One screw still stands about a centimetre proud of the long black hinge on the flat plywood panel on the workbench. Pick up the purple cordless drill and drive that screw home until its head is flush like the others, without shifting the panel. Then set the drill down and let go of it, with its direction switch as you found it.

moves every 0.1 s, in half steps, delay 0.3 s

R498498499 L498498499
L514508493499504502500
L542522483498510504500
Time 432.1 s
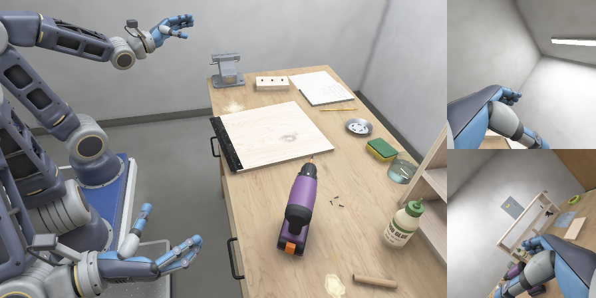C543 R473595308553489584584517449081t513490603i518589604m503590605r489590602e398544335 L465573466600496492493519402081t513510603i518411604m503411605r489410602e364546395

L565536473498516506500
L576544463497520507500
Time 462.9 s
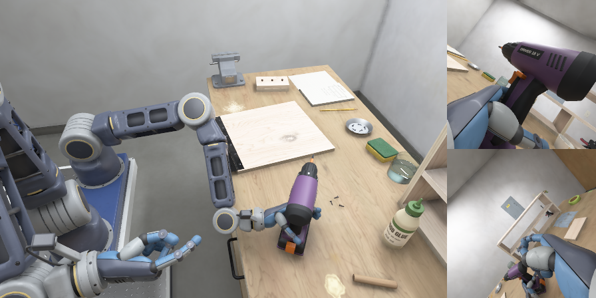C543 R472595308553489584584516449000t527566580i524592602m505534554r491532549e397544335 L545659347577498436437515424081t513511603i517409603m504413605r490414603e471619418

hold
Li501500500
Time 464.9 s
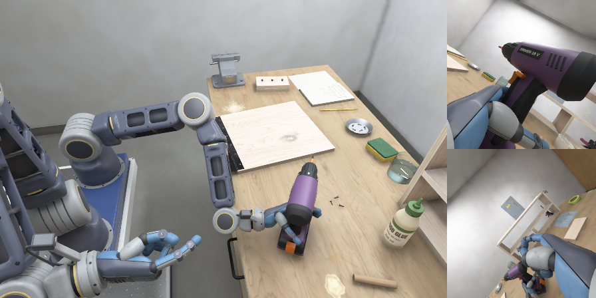C543 R472595308553489584584516449000t527566580i524592602m505534554r491532549e397544335 L545659347577498436437515424081t513511603i518411604m504410605r490410602e471619418

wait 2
L497498501
L495498502
L487498510
L474498521
L454496537
L437494552
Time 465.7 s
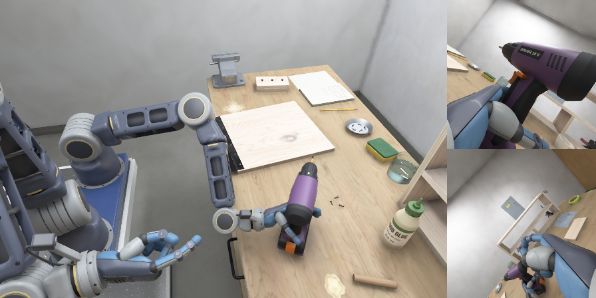C543 R472595308553489584584516449000t527566580i524592602m505534554r491532549e397544335 L545659347577498436437515424081t513511603i518411604m504410605r490410602e471618418

L425488560
L421478564
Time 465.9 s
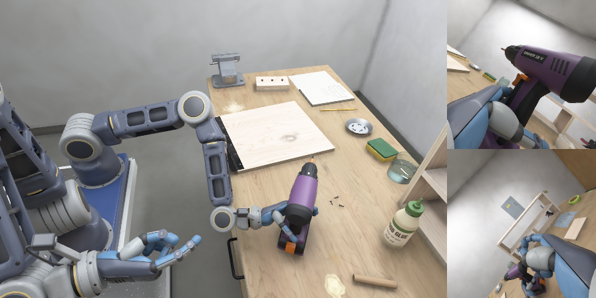C543 R472595308553489584584516449000t527566580i524592602m505534554r491532549e397544335 L542659349577498436437515424081t513511603i518411604m504410605r490410602e471618420

L420470566
L421466564e470462561
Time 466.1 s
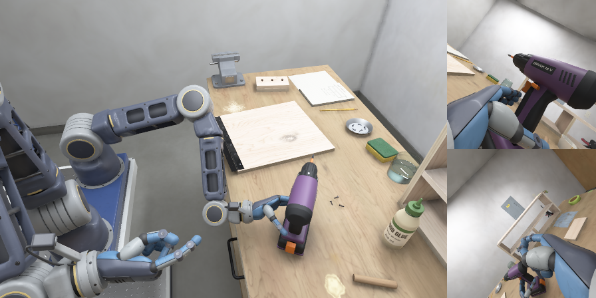C543 R472595308553489584584516449000t527566580i524592602m505534554r491532549e397544335 L536659355577498436437515424081t513511603i518411604m504410605r490410602e470615425

L428466559
L435468551
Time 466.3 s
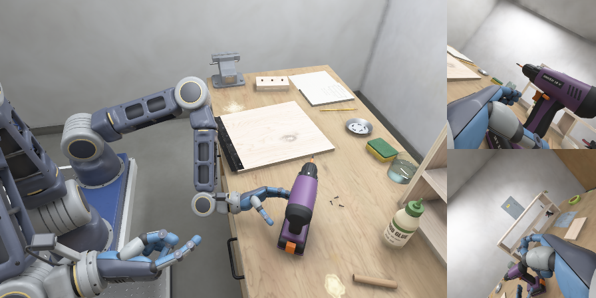C543 R472595308553489584584516449000t527566580i524592602m505534554r491532549e397544335 L527657362577498436437515424081t513511603i518411604m504410605r490410602e467611431

L445472544
L453478539
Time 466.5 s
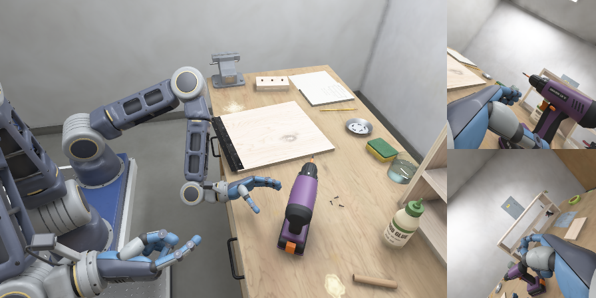C543 R472595308553489584584516449000t527566580i524592602m505534554r491532549e397544335 L519654369577498436437515424081t513511603i518411604m504410605r490410602e464606438

L467484527
L484492513
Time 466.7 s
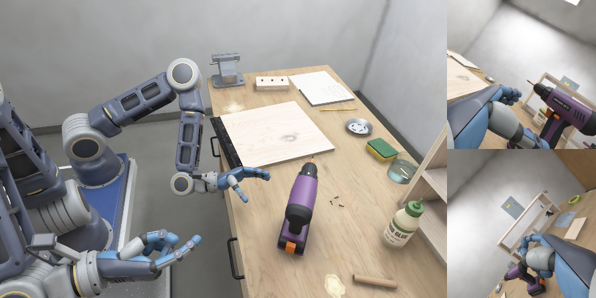C543 R472595308553489584584516449000t527566580i524592602m505534554r491532549e397544335 L512650375577498436437515424081t513511603i518411604m504410605r490410602e461602443

L495496502
hold
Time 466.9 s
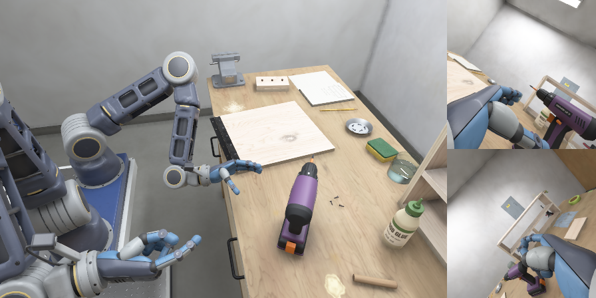C543 R472595308553489584584516449000t527566580i524592602m505534554r491532549e397544335 L506648379577498436437515424081t513511603i518411604m504410605r490410602e458599446

hold
hold
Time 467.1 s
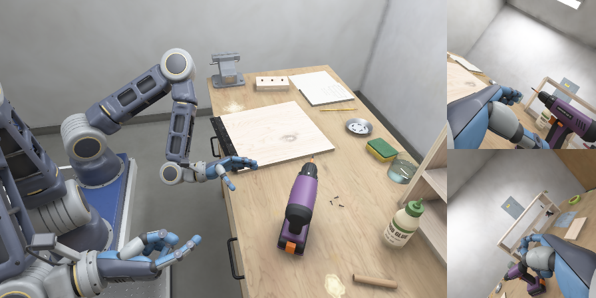C543 R472595308553489584584516449000t527566580i524592602m505534554r491532549e397544335 L505647381577498436437515424081t513511603i518411604m504410605r490410602e457598447

hold
L499500497
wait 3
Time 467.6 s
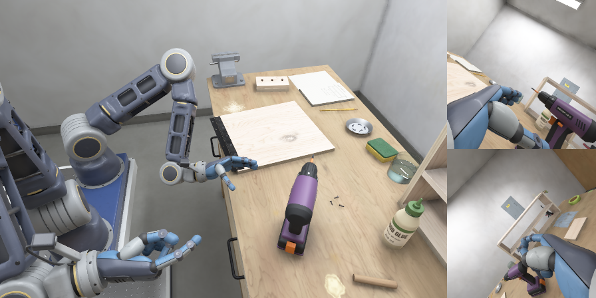C543 R472595308553489584584516449000t527566580i524592602m505534554r491532549e397544335 L505647381577498436437515424081t513511603i518411604m504410605r490410602e457598447

hold
hold
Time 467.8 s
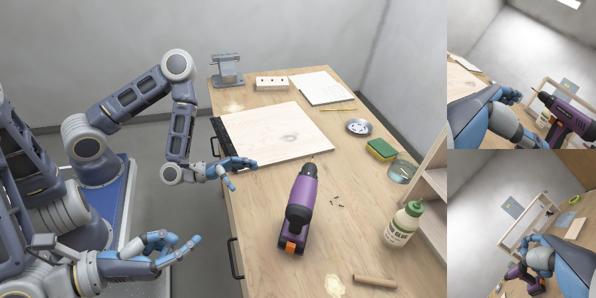C543 R472595308553489584584516449000t527566580i524592602m505534554r491532549e397544335 L505647381577498436437515424081t513511603i518411604m504410605r490410602e457598447

hold
hold
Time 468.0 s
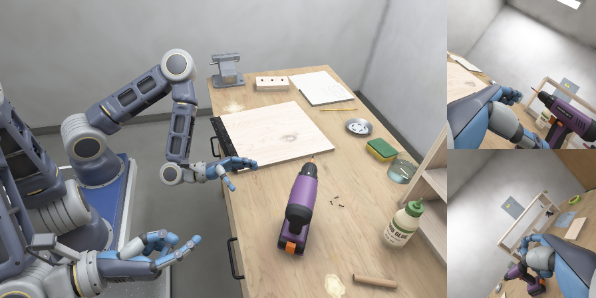C543 R472595308553489584584516449000t527566580i524592602m505534554r491532549e397544335 L505647381577498436437515424081t513511603i518411604m504410605r490410602e457598447

hold
hold
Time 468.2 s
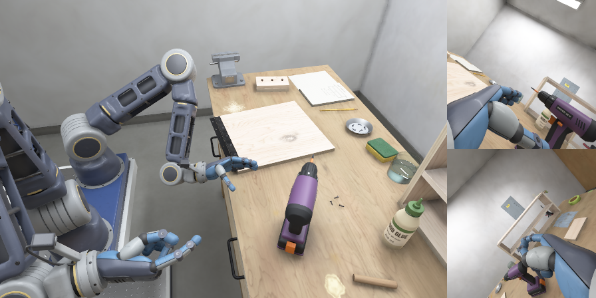C543 R472595308553489584584516449000t527566580i524592602m505534554r491532549e397544335 L505647381577498436437515424081t513511603i518411604m504410605r490410602e457598447

hold
hold
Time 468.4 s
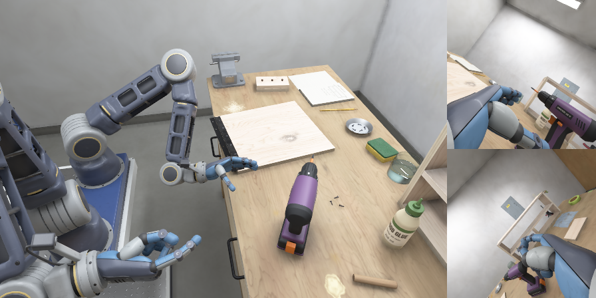C543 R472595308553489584584516449000t527566580i524592602m505534554r491532549e397544335 L505647381577498436437515424081t513511603i518411604m504410605r490410602e457598447

hold
hold
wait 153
done
